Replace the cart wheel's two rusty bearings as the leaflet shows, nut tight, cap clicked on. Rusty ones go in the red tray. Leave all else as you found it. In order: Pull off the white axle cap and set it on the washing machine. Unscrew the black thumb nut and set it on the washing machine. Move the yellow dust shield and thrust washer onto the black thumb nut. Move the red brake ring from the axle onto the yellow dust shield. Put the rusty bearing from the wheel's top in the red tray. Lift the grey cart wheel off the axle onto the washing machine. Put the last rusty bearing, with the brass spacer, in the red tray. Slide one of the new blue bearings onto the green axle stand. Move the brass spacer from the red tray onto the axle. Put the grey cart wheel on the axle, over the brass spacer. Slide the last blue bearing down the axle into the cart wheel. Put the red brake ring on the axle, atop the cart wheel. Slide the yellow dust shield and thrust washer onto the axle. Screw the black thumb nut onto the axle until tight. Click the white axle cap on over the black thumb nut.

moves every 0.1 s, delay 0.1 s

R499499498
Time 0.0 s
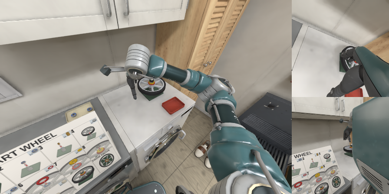C545 R483583342500600500474500596096t515488623i521606624m504606625r487607622l472604602e567565318

B500497505
B499488517
R500500499 B498475534
B498463549
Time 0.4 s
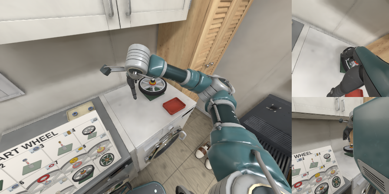C545 R484583342500600500474500596096t515488623i521606624m504606625r487607622l472604602e568565318

B498456559
B498452565
B498453564
B498458559
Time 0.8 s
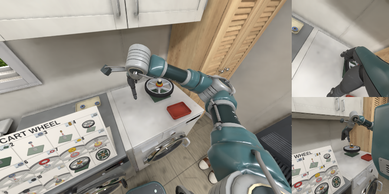C545 R484583343500600500474500596096t515488623i521606624m504606625r487607622l472604602e567565316

B499466547
B499477532
B499489515
B497493511
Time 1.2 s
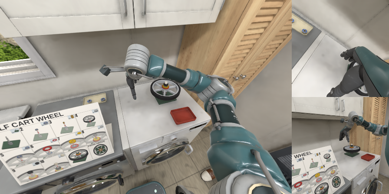C545 R483583342500600500474500596096t515488623i521606624m504606625r487607622l472604602e566565318

B494486521
R500499498 B489472540
B485461555
B482453564
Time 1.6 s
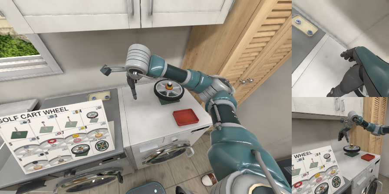C545 R484583342500600500474500596096t515488623i521606624m504606625r487607622l472604602e569565317

B482452567
B483455563
B486462553
B489472539
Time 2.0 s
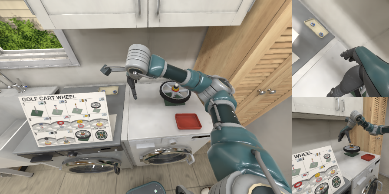C545 R483583343500600500474500596096t515488623i521606624m504606625r487607622l472604602e566565317

B494485522
hold
hold
hold
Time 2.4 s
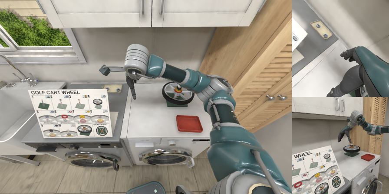C545 R483583342500600500474500596096t515488623i521606624m504606625r487607622l472604602e566565319

hold
hold
hold
hold
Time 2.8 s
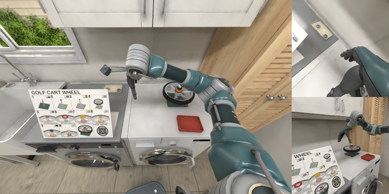C545 R484583342500600500474500596096t515488623i521606624m504606625r487607622l472604602e567565318

hold
hold
Rr500498500
Ri501500500m501500500r500475500l501490505
Ri502500500m502500500r501445484l504460505
